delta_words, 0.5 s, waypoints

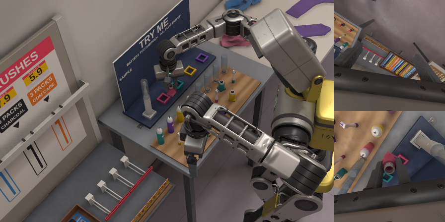R -91 1354 1227, 1 100 0, -98 1 -19, 27. L 6 1037 683, 0 100 0, -27 0 -96, 110. Base. Camera 1514, -6 77 63, 100 8 0

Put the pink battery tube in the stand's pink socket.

R left 41 down 69 away 58 cw 5 close 4 B500500500
